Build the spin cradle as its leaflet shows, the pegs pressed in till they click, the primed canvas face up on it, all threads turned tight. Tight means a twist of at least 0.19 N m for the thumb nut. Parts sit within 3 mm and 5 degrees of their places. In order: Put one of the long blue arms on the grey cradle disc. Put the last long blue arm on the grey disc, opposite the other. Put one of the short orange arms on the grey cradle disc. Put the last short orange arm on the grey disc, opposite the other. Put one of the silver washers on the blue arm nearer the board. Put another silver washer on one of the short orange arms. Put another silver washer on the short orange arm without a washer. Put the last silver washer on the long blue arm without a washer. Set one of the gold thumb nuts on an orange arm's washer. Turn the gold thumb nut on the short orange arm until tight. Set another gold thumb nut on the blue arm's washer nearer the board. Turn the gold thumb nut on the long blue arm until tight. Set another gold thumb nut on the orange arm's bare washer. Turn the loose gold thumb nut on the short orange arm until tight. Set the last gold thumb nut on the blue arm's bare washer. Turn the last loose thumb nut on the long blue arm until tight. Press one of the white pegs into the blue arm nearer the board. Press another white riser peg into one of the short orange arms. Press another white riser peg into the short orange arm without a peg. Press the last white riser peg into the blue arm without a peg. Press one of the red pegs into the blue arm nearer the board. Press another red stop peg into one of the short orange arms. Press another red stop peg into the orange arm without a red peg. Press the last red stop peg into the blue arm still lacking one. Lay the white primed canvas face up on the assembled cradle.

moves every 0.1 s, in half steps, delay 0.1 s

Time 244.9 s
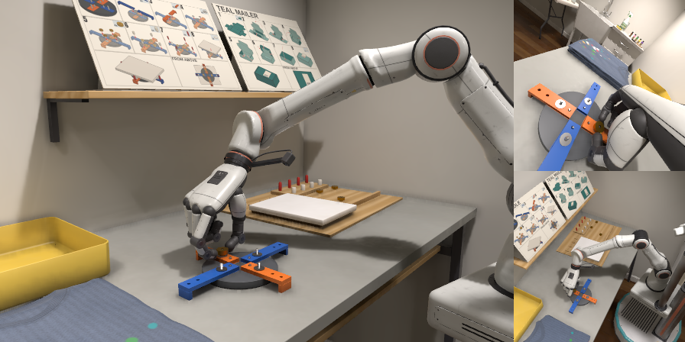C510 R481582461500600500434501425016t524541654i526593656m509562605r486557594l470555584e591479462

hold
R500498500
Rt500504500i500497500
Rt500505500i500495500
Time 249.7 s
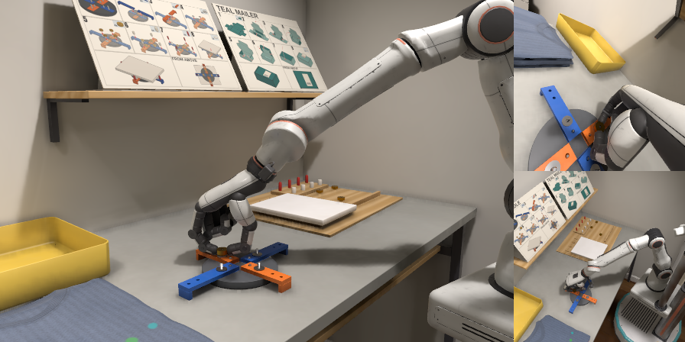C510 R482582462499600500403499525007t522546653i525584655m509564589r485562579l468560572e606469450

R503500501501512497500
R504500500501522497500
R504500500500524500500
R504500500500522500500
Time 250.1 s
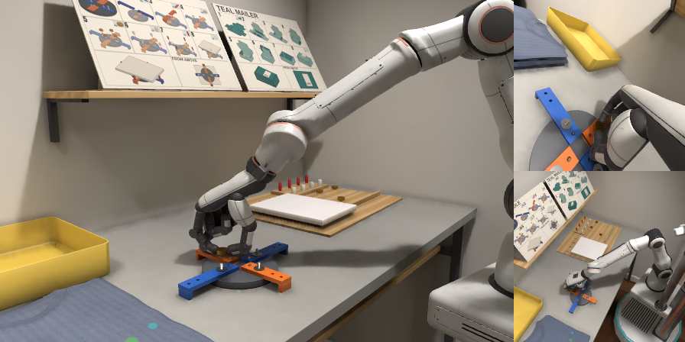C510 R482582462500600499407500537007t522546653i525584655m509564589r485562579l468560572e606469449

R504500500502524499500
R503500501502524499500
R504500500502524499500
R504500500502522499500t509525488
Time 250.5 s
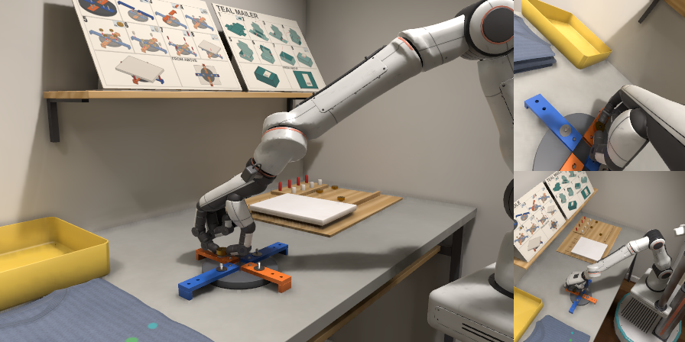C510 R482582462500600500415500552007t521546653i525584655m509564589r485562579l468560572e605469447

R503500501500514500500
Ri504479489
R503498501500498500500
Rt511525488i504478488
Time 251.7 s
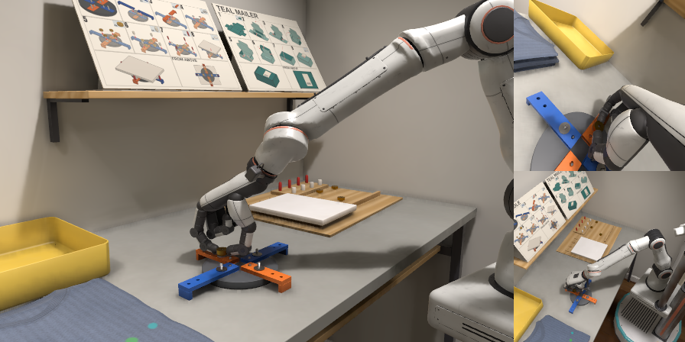C510 R482582462499600500410499543008t524545654i528584656m509564589r485562579l468560572e606469448

R502498499500500500500t499499500i500501500
Rt500499499i500501499
Rt500498499i500502499
Rt500494501i498508500m500498506r500498505l501497503
Rt501495501i497509500m500499508l501498503
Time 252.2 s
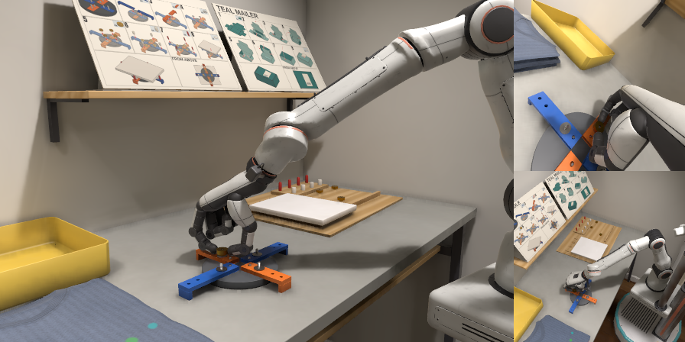C510 R482582462499600500410500543014t522541653i527589656m509563591r485561580l468559573e606469448

Rt502498501i498505501m500500508r500497509l501499506
Rt502501500m499500509r500499506l501499504
R502494499m499499507r500501505l502497505
R502488499m500499505r500500503l501498504
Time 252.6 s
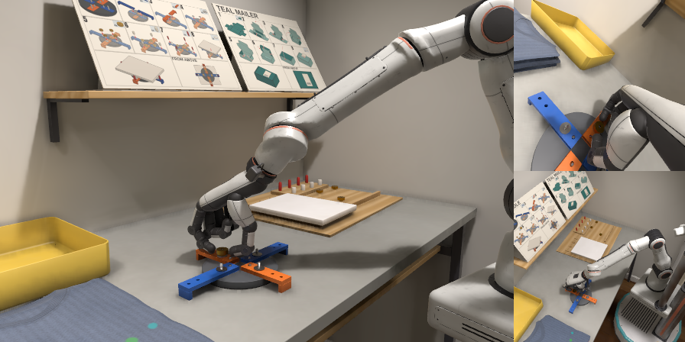C510 R482582462499600500410500543018t524539654i525594657m509562603r486559589l469556579e606469448

R502478499m500500503r500500503l501499505
R503468501l500500503
R502470499r500499502l500500502
R500482500
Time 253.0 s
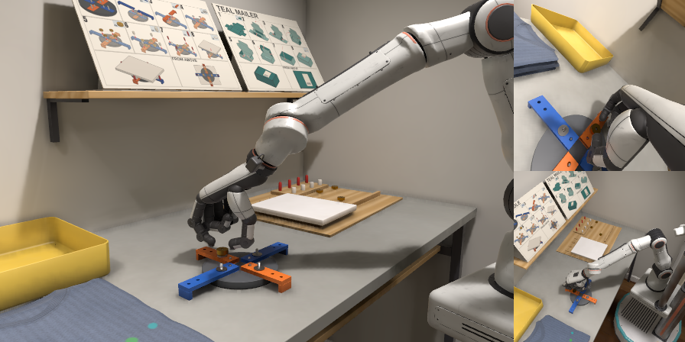C510 R482576462499600500410499543018t524539654i525594657m509562605r486558592l469555584e608468448

R500494500
hold
hold
R504484503
R506468508500498500500
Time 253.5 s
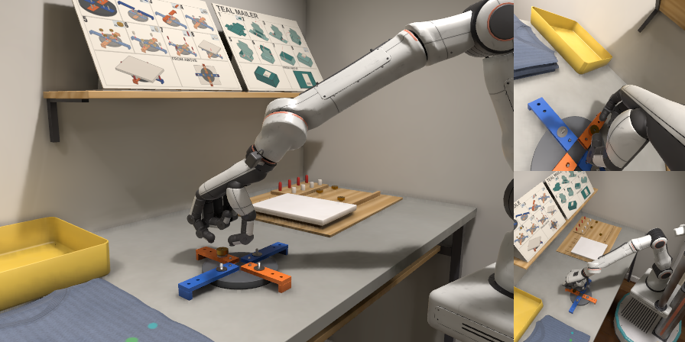C510 R482576462499600500410500543018t524539654i525594657m509562605r486558593l469555584e608468448

R520460528500496500500
R537464553500494500500
R551468580500492500500
R560474598500490500500
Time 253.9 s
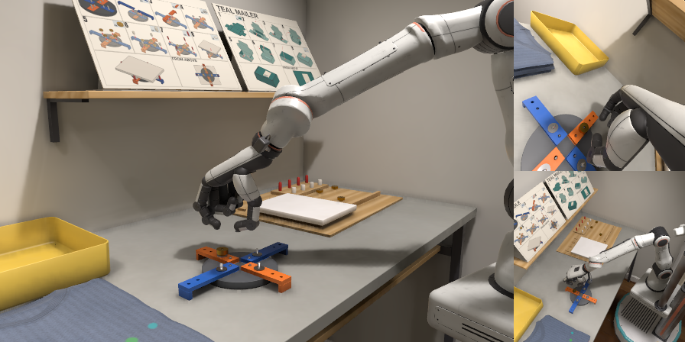C510 R487568470499600500408499540018t524539654i525594657m509562605r486558593l469555584e617465450

R566478606499488498500
R567480603499488498500
R567480603500490500500
R565480604500490500500
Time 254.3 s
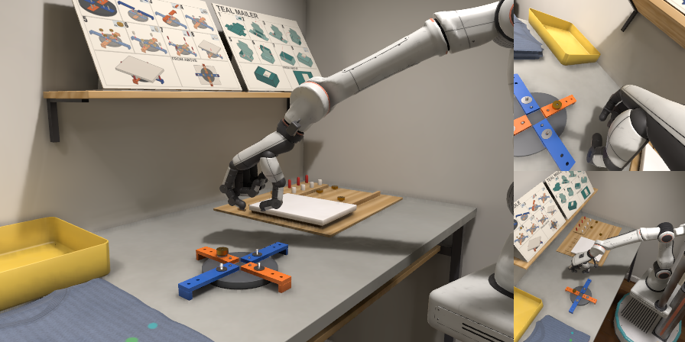C510 R500564490499600500405499533018t524539654i525594657m509562605r486558593l469555584e625463453

R565482604501488497500
R567486603501488497500
R568490605501488497500
R566494606502488499500
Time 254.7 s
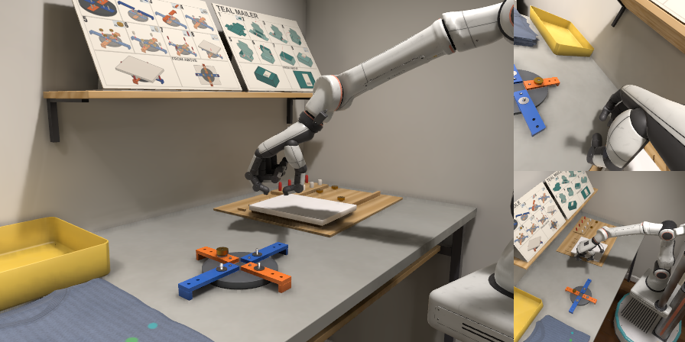C510 R515560513499600499403499525018t524539654i525594657m509562605r486558593l469555584e629463455

R566498606502488499500
R568502605499488498500
R568506605499488498500
R565510604502488499500
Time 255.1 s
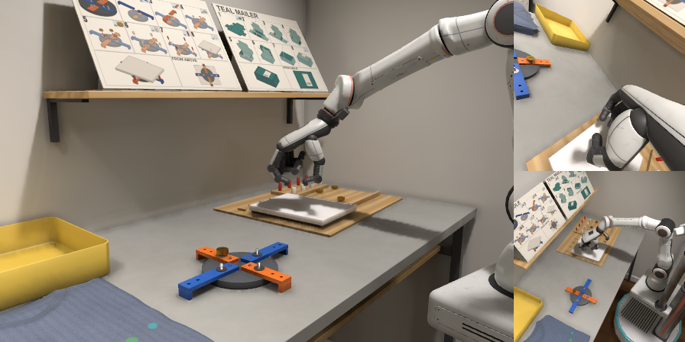C510 R529560536499600499401499515018t524539654i525594657m509562605r486558593l469555584e628464463

R565514604502488499500
R567516603501490497500
R566520601501490497500
R566522601502490499500
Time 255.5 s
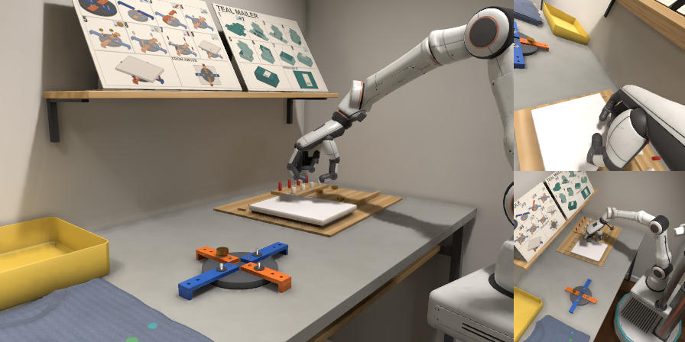C510 R546563563500600499400500505018t524539654i525594657m509562605r486558593l469555584e625470481

R564524602502490499500
R564524602502488499500
R564522600500488500500
R561524595500490500500
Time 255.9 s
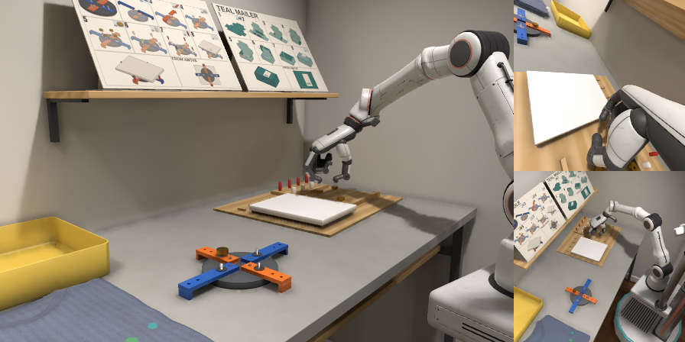C510 R559568583500600500400500497018t524539654i525594657m509562605r486558593l469555584e625477495

R551538578502492499500
R537550553
R517546527501498497500
R506534508
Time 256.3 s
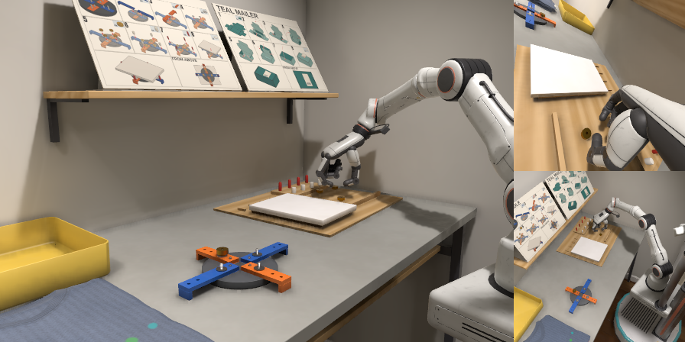C510 R571578601500600499400499491018t524539654i525594657m509562605r486558593l469555584e627492512

R499516498
R498502496
hold
hold
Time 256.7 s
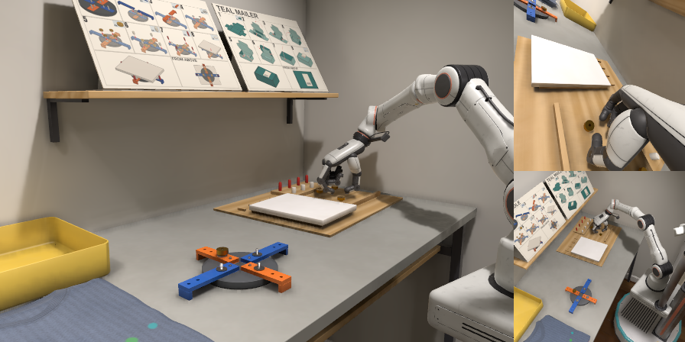C510 R571581601500600499400500490018t524539654i525594657m509562605r486558593l469555584e626492513

hold
hold
R499498498
R498498496
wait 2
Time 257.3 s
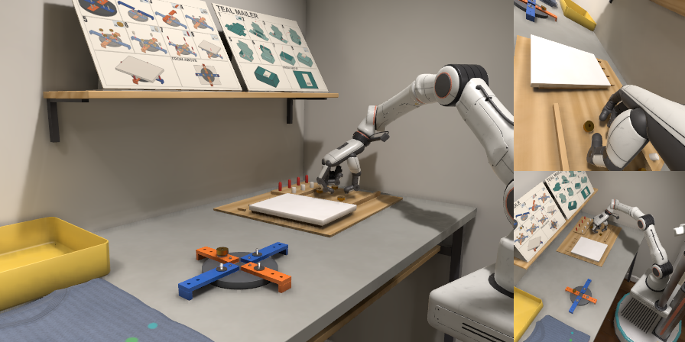C510 R571581601500600500400500490018t524539654i525594657m509562605r486558593l469555584e626492512

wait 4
R500500496
R501502493
R502504490
R503506488501500502500
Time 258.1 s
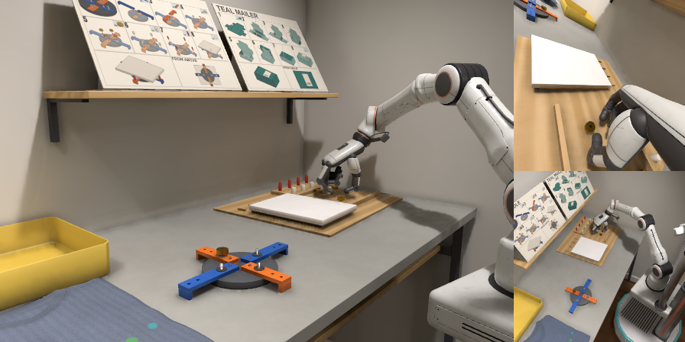C510 R571582600500600500400500491018t524539654i525594657m509562605r486558593l469555584e626491512

R503506488
R502506490
R501506493
R501508493
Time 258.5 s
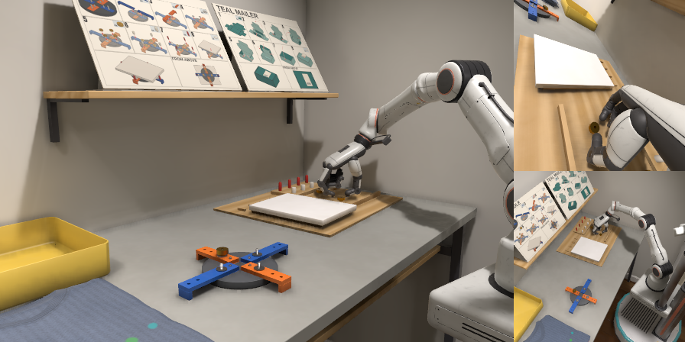C510 R571584598500600500400500491018t524539654i525594657m509562605r486558593l469555584e627490511

R503506492
R503506492
R502508495
R500510496
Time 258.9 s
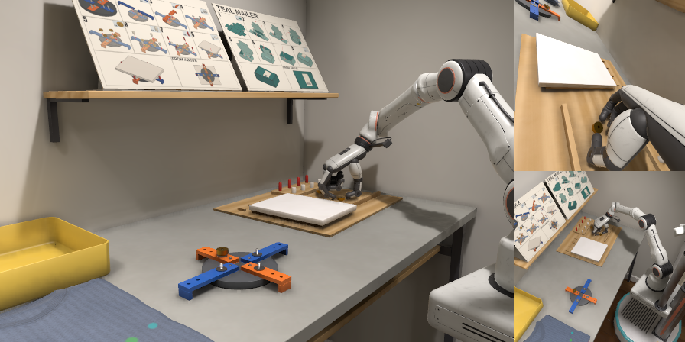C510 R571586597500600500400500490018t524539654i525594657m509562605r486558593l469555584e627490510

R500510496
R501498497i499500500
hold
Ri499500501
